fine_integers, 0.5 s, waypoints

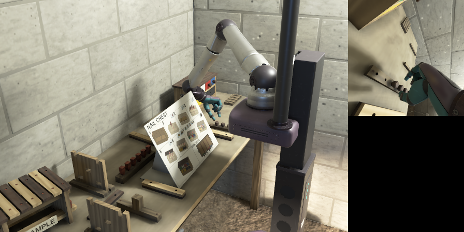R 399 -259 70, -50 7 -87, -14 -99 0, 20, tips 15 22 124, 15 72 125, 6 44 74, -10 40 66, -22 39 60. Base. Camera -397 1360 930, 50 -75 -43, -84 -54 -3
39930,-25872,7019,-29932,2081,8045,2044,1476,2235,12421,1470,7200,12535,634,4359,7394,-1024,4031,6576,-2164,3878,5986,0,0,0

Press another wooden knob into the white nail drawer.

39764,-25926,5174,-29933,2083,8040,1986,1484,2175,12421,1456,7194,12533,630,4336,7337,-1030,4029,6562,-2133,3871,5992,10,21,-3
